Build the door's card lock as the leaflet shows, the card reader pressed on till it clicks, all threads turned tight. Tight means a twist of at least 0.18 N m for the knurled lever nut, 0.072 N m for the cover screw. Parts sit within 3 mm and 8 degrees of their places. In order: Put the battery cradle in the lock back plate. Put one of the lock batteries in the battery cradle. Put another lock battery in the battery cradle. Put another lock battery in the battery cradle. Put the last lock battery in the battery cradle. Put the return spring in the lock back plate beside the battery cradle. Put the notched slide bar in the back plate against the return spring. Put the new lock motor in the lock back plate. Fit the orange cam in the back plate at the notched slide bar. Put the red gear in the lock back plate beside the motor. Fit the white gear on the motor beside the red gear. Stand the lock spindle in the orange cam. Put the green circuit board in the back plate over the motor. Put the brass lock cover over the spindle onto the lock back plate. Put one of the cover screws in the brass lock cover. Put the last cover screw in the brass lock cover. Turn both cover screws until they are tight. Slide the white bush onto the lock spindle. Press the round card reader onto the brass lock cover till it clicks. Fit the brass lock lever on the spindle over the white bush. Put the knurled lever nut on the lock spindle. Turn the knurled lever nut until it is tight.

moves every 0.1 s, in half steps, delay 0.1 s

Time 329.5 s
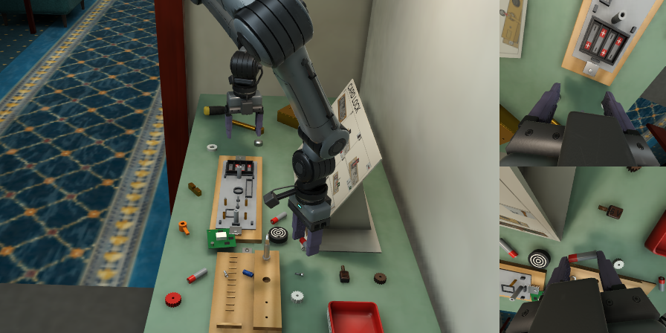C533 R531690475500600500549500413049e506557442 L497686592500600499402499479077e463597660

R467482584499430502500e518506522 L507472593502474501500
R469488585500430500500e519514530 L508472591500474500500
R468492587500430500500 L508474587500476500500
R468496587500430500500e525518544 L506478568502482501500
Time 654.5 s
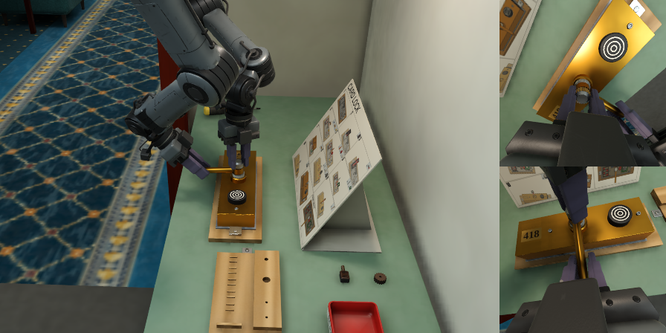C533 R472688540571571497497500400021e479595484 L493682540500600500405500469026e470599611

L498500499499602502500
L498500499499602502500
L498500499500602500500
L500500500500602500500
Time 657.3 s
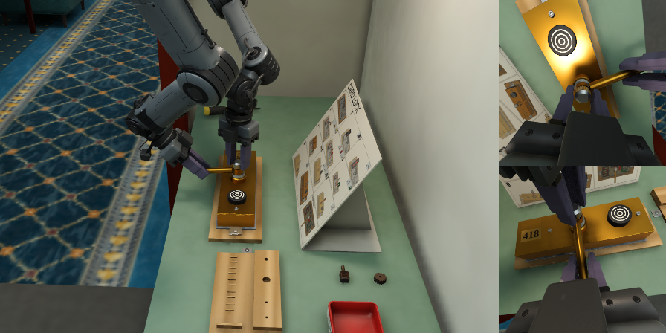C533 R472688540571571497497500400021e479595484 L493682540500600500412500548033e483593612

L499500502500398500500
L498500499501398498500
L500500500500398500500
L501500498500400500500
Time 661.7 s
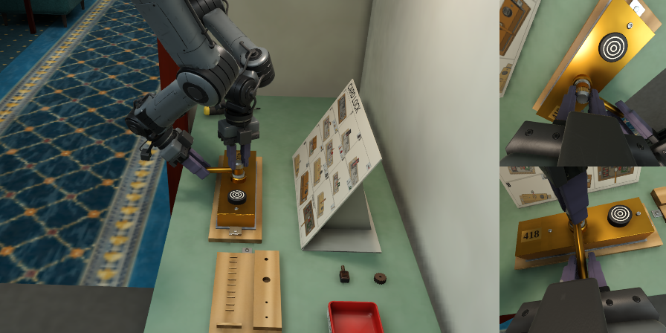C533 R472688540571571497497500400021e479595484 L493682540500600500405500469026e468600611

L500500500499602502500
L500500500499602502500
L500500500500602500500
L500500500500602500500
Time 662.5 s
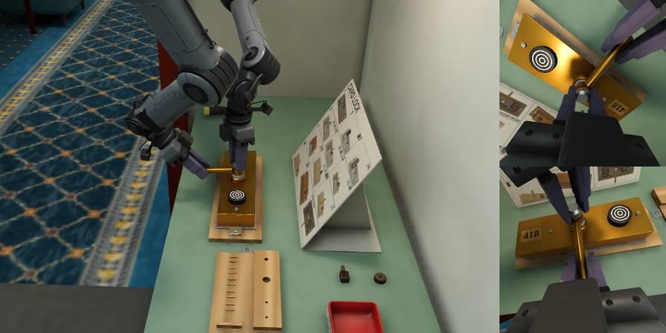C533 R472688540571571497497500400021e479595484 L493682540500600500468500595026e491588611

L500500500500596500500
L500500500500558500500
L501500498500520500500
hold
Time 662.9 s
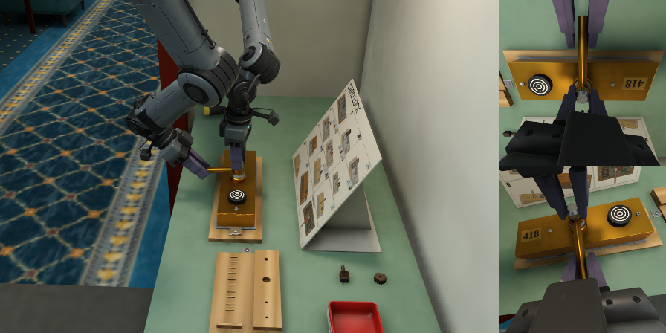C533 R472688540571571497497500400021e479595484 L493682540500600500522500597026e499583609

hold
hold
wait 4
L499500497500500500510
L499500497500500500507
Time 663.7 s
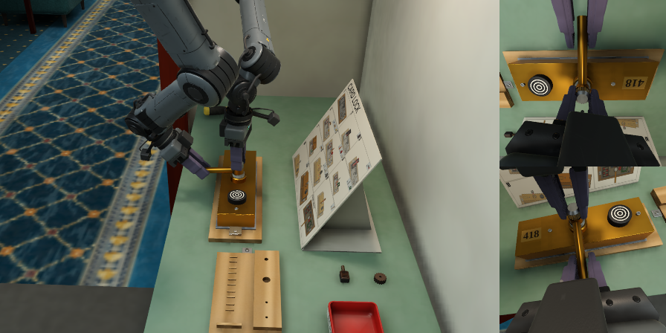C533 R472688540571571497497500400021e479595484 L493682540500600500523500597026e499583609

hold
hold
hold
hold
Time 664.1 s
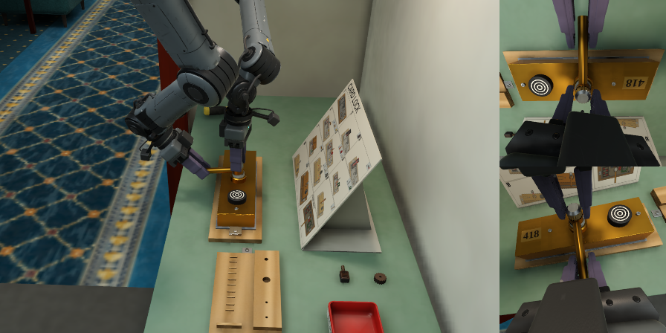C533 R472688540571571497497500400021e479595484 L493682539500600501523499597033e499583608

L502500501500476500500
L502500501500434500500
L499500502500408500500
L499500502500398500500
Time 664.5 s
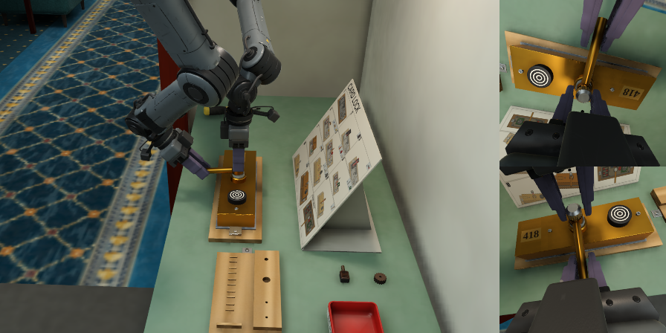C533 R472688540571571497497500400021e479595484 L493682539500600500490500600033e496585609

L500500500500398500500
L500500500500398500500
L500500500500398500500
L500500500500398500500
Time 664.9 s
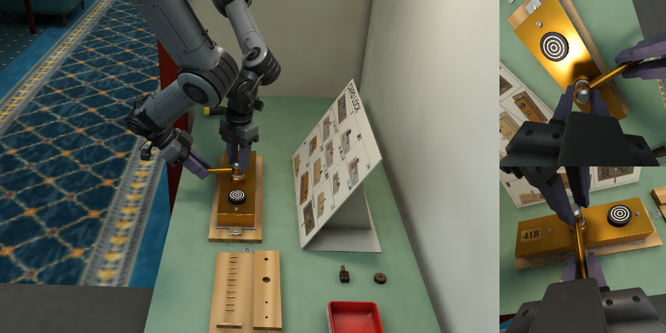C533 R472688540571571497497500400021e479595484 L493682539500600500423500564033e487591612

L500500500500398500500
L498500499500398500500
L498500499501398498500
L501500498501398498500
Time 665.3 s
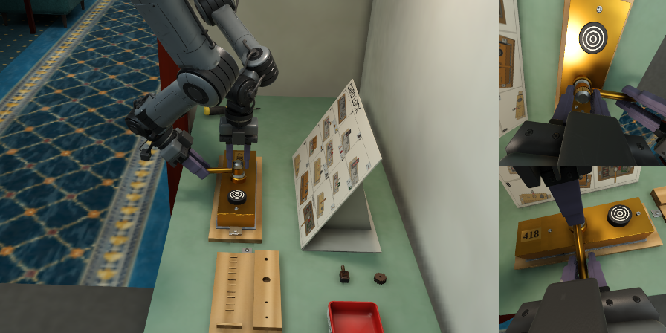C533 R472688540571571497497500400021e479595484 L493682539500600500400500491033e475597612

L501500498500398500500e446520491
L500500500500398500500
L500500500500400500500
L500500500500400500500
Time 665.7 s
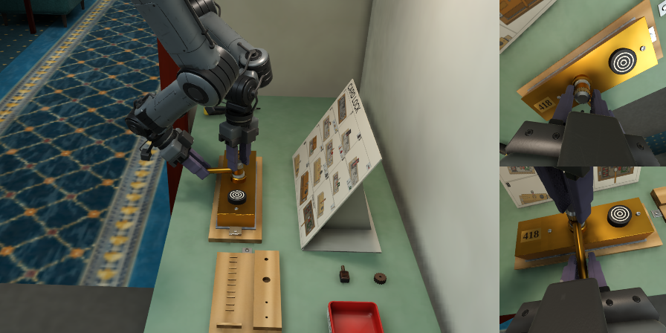C533 R472688540571571497497499400021e479595484 L493682539500600500436500423033e463602610

L500500500501398498500
L500500500501398498500
L500500500500400500500
L500500500498400499500
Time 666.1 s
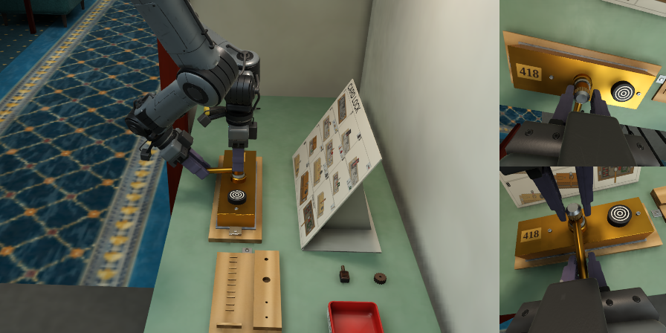C533 R472688540571571497497500400021e479595484 L493682539499600500518500402033e445605605

L500500500501398498500e465500498
L502500501501400498500
L503500499501400498500
L498500499500398500500
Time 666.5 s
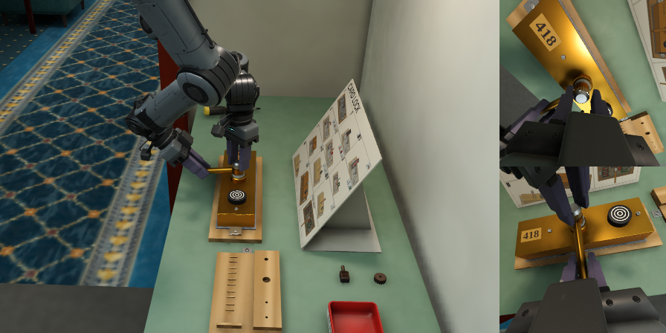C533 R472688540571571497497500400021e479595484 L494682539500600500576500435033e439605605

L498498499498398499500
L500500500501400498500
L502500501501424498500
L500500500501464498500
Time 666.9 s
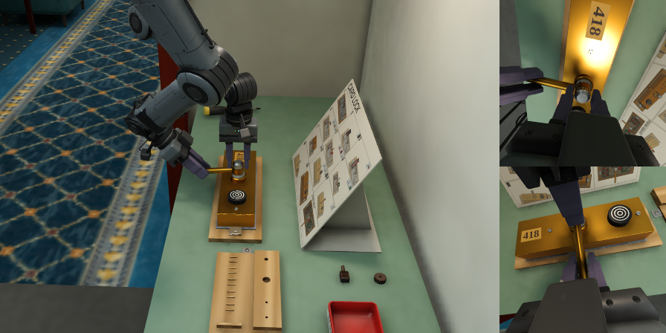C533 R472688540571571497497500400021e479595484 L493682539500600500600500505033e432605602

L500500500
L502500501500500500500
L502500501500500500488
hold
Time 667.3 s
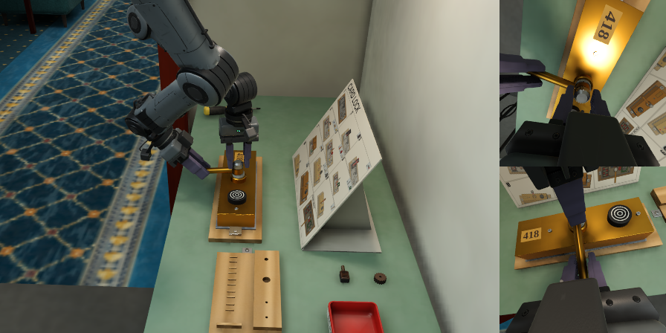C533 R472688540571571497497500400021e479595484 L493682539500600500599500514033e432605602

hold
hold
hold
hold
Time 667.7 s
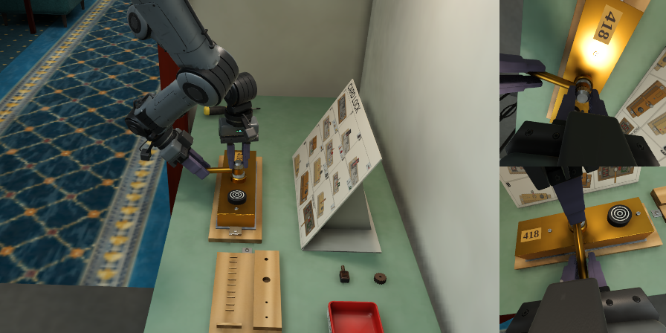C533 R472688540571571497497500400021e479595484 L493682539500600500599500514026e432605602

L500500500500524500500
L501500498500566500492e517502511
L501500498500594500500
L501500498500602500500
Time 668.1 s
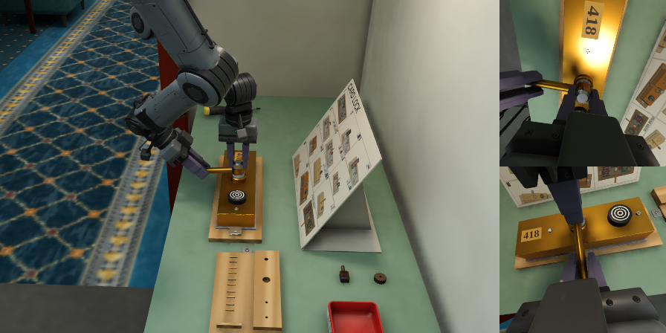C533 R472688540571571497497500400021e479595484 L493682539500600501598500482026e434605603

L501500498500602500500
L501500498497602501500e532500507
L501500498497602501500
L501500498500602500500
